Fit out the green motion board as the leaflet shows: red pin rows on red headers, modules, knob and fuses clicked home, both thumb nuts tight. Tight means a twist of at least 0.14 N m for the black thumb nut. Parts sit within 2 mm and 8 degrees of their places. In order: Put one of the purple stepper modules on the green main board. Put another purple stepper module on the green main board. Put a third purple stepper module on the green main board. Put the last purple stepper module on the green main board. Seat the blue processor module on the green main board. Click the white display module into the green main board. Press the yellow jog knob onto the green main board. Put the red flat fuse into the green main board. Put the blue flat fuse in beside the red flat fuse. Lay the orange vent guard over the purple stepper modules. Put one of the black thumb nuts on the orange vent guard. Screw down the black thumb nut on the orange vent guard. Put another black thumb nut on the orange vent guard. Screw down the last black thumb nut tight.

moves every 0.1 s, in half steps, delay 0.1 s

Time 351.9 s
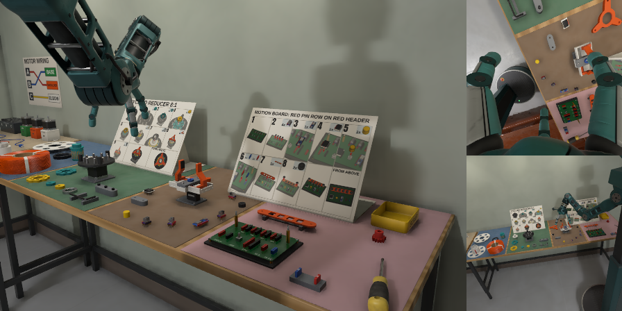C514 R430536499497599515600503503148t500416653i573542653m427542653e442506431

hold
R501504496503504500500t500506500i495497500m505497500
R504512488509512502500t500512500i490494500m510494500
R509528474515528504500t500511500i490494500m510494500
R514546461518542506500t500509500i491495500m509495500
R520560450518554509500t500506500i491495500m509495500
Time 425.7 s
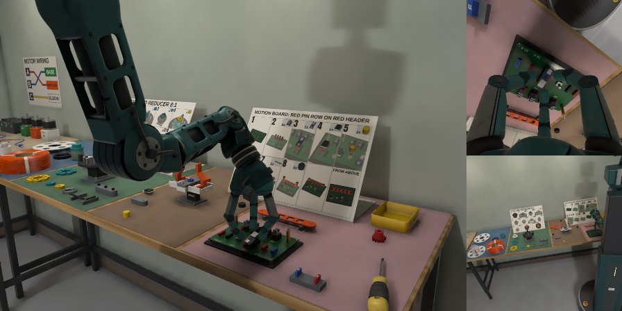C514 R513589440500600500421500561035t500475652i522513653m477513653e461532397

Rt500505500i495497500
Rt500505500
Rt500505500i495497500
Rt500505500i495497500
Rt500505500i495497500
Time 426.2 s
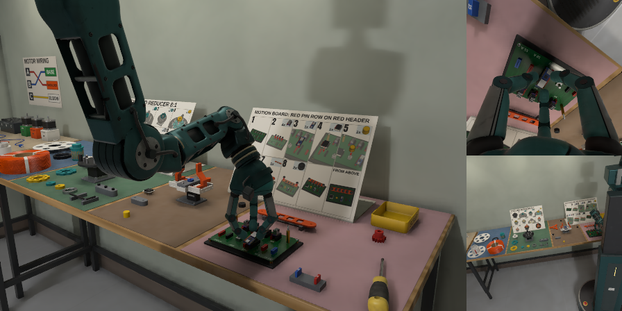C514 R513589440500600500421500561028t500481652i517510653m477513653e461532397

Rt500505500i495497500
Rt500505500i495497500
Rt500505500i495497500
Rt500505500i495497500
Rt500505500i495497500
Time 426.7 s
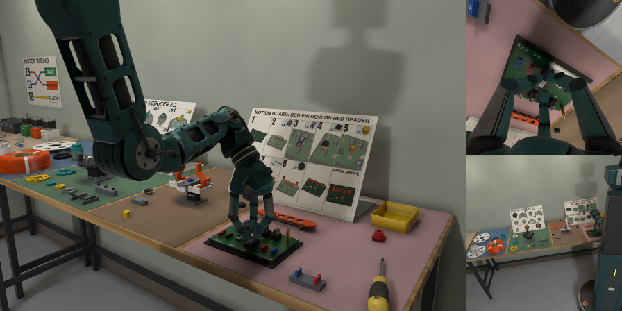C514 R513589440500600500421500561017t500489653i510506653m477513653e461532397

Rt500505500i495497499
Rt500503498i494497496m507496497
Rt500506496i491495494m511494496
Rt500502498i496498497m506497498
hold
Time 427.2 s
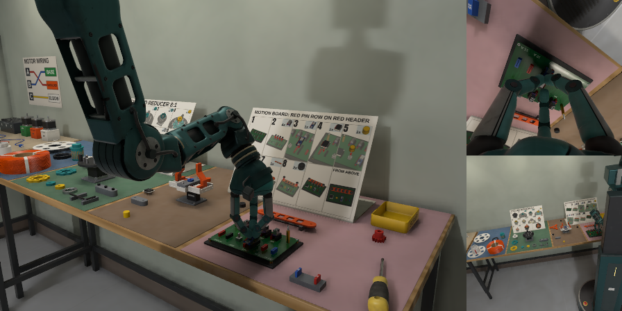C514 R513589441500600500421500561010t500493652i506503652m478513652e461532397

Ri496498498
hold
Ri496498498
hold
hold
hold
hold
Ri497498498
Rt500502499
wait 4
Rt500501498m505497498
hold
hold
Rt500502499
hold
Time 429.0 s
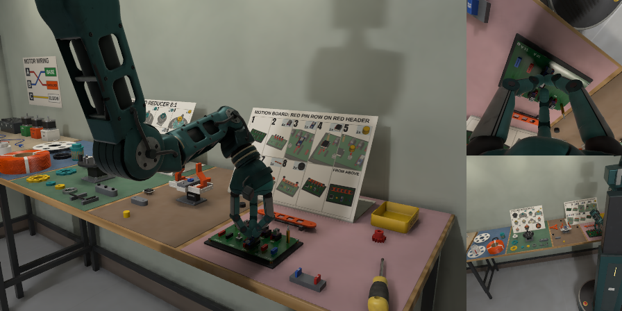C514 R513589441500600501421500561010t500491651i506504652m479512652e461532397

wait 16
R500502497
R500508497
R500516497
R498518496
R499518494
R500520493t500514493i483490488m520488490
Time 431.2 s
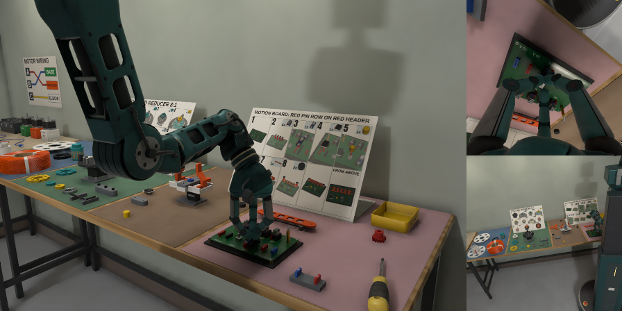C514 R512591441500600501421500561010t500491651i506503651m478513652e461532397

R500522493t500525483i470483473m534480477
Rt500530477i465480463m541476467
Rt500527481i469482470m537479473
Rt500525483i471483473m533481476
Rt500526483i470482472m533481476
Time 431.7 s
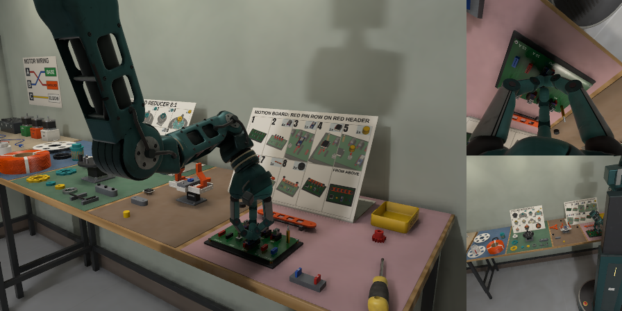C514 R513592442501600502420500560005t500494650i504502650m482511651e461532397

R500518490i469482471m533481475
R501514496t500524485i471483475m524486482
R500512500t500520488i475486480m512493492
R500502500t500517491i479488485m508495496
R500492500t500491502i509505502m493504507
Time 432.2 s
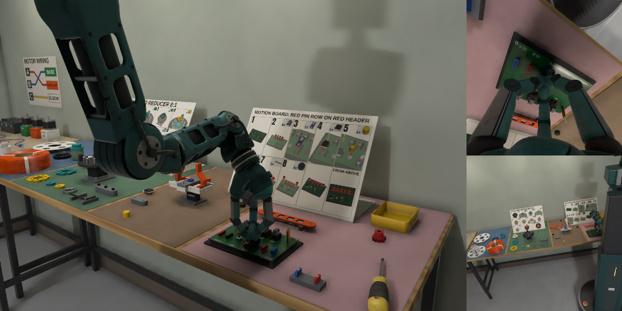C514 R513592441500600501421500561000t500494651i504502651m493504646e461532398

R500478500
R500468500
R498466499
R497466500501498498500t500497500i504502500m498501500
R495454506506496495500t500492500i507504500m493504500
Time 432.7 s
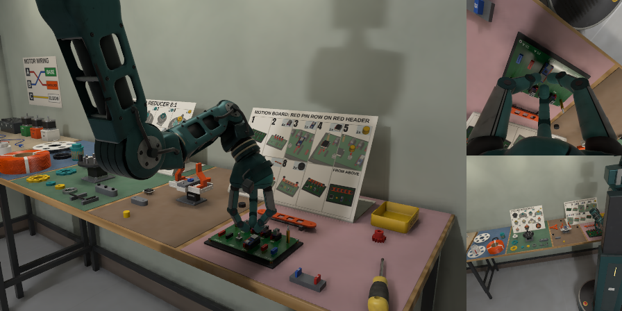C514 R513585441500600500421500561013t500485652i513507652m487508652e461532398

R492442511510492490500t500487500i511507500m489507500
R485436514514488488500t500486500i512507500m488507500
R481440516518486483500t500491500
R482448517516486482500
R485460516515488484500
